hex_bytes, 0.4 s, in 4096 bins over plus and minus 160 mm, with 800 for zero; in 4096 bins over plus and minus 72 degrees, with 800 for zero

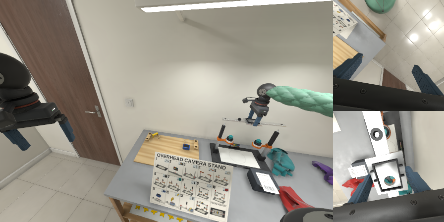R 576 429 610, 0 100 0, 21 0 98, 72. L -372 258 256, 0 100 0, -96 0 -29, 110. Base. Camera 797, 0 50 87, 100 0 0

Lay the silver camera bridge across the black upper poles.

7BB8099268097FF8127067FB801802800800800000800800800
